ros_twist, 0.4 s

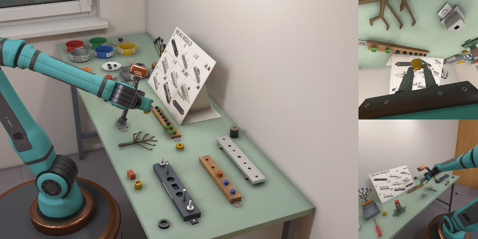R 436 36 111, 50 62 -61, -78 63 0, 25. Camera 130 -1571 1050, 23 82 -52, 97 -26 1

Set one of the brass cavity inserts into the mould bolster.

twist: {linear: {x: 0.009, y: -0.237, z: 0.040}, angular: {x: -0.02, y: 0.00, z: -0.56}}
gripper: {position: 0.000}
